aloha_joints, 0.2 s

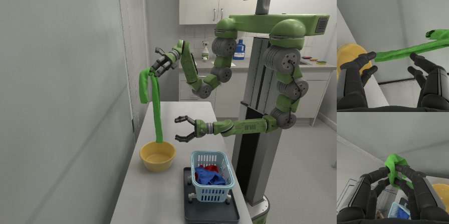R joints -4 1 48 109 56 -109 166, 592 -75 560, 85 41 -34, 6 -71 -70, 0, tips 16 -6 146, 18 9 147, -18 6 148, -18 -9 148. L joints -16 -34 23 102 -109 15 -94, 509 19 273, 88 -47 -4, -9 -25 96, 74, tips 18 45 146, 18 -45 147, -18 -45 146, -18 45 146. Torso joints 790. Base. Camera 904 804 821, -36 -82 -45, -91 41 -2
[-0.279, -0.595, 0.404, 1.779, -1.909, 0.259, -1.636, 0.59, 0.018, 0.045, 0.146, 0.018, -0.045, 0.147, -0.018, -0.045, 0.146, -0.018, 0.045, 0.146, -0.067, 0.012, 0.846, 1.907, 0.971, -1.904, 2.889, 0.00, 0.016, -0.006, 0.146, 0.018, 0.009, 0.147, -0.018, 0.006, 0.148, -0.018, -0.009, 0.148, 0.790, 0.000, 0.000, 0.000]

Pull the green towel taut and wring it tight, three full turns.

[-0.321, -0.581, 0.400, 1.771, -2.141, 0.258, -1.883, 0.59, 0.018, 0.045, 0.146, 0.018, -0.045, 0.147, -0.018, -0.045, 0.146, -0.018, 0.045, 0.146, -0.066, 0.012, 0.846, 1.907, 0.972, -1.903, 2.889, 0.00, 0.018, 0.031, 0.118, 0.018, -0.043, 0.101, -0.018, -0.045, 0.100, -0.018, 0.042, 0.102, 0.790, 0.000, 0.000, 0.000]
